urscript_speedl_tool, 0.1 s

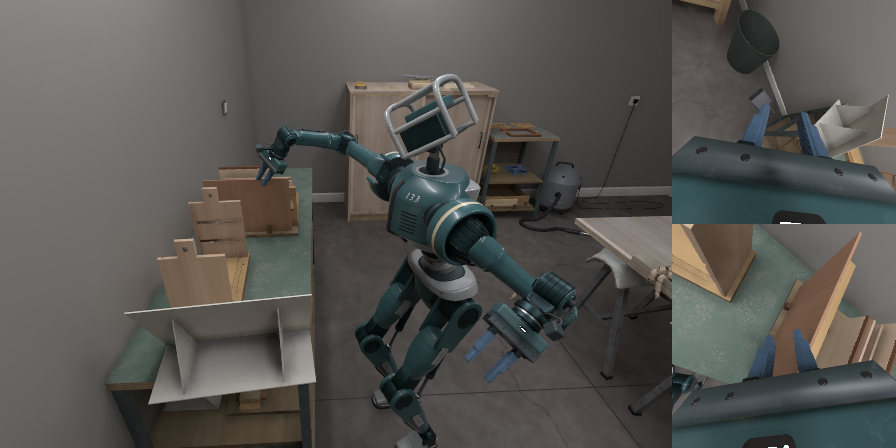R -292 557 1348, -54 84 2, -64 -42 65, 26. L 287 598 494, -71 60 -37, -70 -51 50, 40. Base. Camera 840, 0 49 87, 100 0 0

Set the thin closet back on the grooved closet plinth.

speedl(in_tool([-0.002, 0.054, 0.000, -0.01, 0.11, 0.75]), a=5) # right
rq_move(195) # right
speedl(in_tool([0.000, 0.000, 0.000, 0.00, 0.00, 0.00]), a=5) # left
rq_move(163) # left
set_base([0.000, 0.000, 0.00])
